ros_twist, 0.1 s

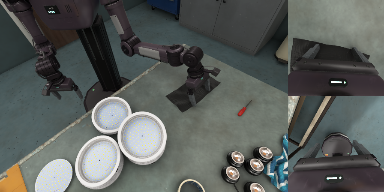R 396 -16 775, 0 0 -100, 0 -100 0, 110. L 406 648 776, 25 28 -93, 75 -66 0, 110. Camera 877 455 1402, -60 -10 -79, -5 99 -9

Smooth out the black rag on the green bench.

right_twist: {linear: {x: 0.000, y: 0.000, z: 0.000}, angular: {x: 0.00, y: 0.00, z: 0.00}}
right_gripper: {position: 0.110}
left_twist: {linear: {x: 0.006, y: 0.014, z: -0.001}, angular: {x: 0.00, y: 0.00, z: 0.00}}
left_gripper: {position: 0.110}
